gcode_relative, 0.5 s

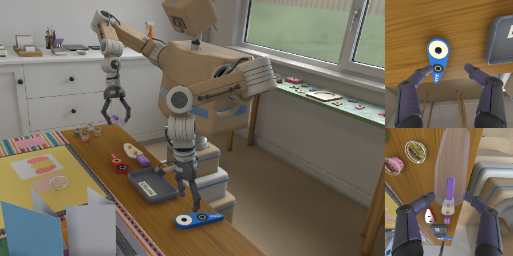R 302 -159 83, 0 27 -96, -100 1 0, 55, tips 0 -35 146, 0 36 146. L 337 447 60, -15 2 -99, -12 -99 -1, 63, tips 0 40 146, 0 -39 146. Base. Camera 825 1103 620, -55 -75 -38, -82 56 8

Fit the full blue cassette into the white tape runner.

T1 G91 G1 X0.0 Y0.0 Z0.0 A0.0 B0.0 C0.0 S39.8
T2 G91 G1 X-4.6 Y24.8 Z-0.4 A-0.3 B0.9 C-6.5 S62.6
